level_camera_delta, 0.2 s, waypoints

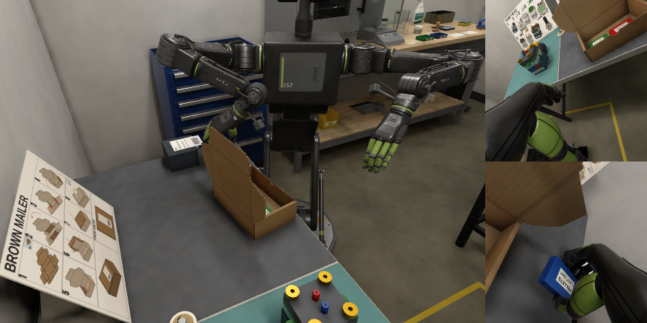R -87 565 939, -11 94 31, -95 -1 -30, 45, tips 16 21 124, 21 80 125, 4 81 125, -13 76 121, -27 77 109. L 384 530 789, 0 100 -2, 71 1 71, 96, tips 15 12 123, 21 -106 124, 4 -106 125, -12 -107 122, -28 -105 102. Base. Camera 687, -2 56 83, 100 3 0

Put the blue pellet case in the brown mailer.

R534500462501493499485t500520495i500487498m500495499r501496499l500500500 L501500500500500500500t500500500i500500500m500500500r500500500l500500500 B500500500
